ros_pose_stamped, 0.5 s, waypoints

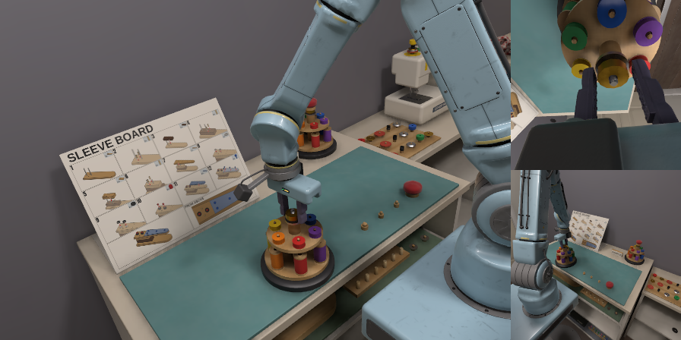R 391 195 152, 0 0 -100, -99 -14 0, 35. Camera -135 595 645, 72 -47 -51, -60 -79 -12
pose: {position: {x: 0.3909, y: 0.1946, z: 0.1518}, orientation: {x: 0.754, y: -0.657, z: 0.001, w: 0.002}}
gripper: {position: 0.0351}

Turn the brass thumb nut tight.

pose: {position: {x: 0.3824, y: 0.2070, z: 0.1518}, orientation: {x: 0.969, y: -0.246, z: -0.005, w: -0.002}}
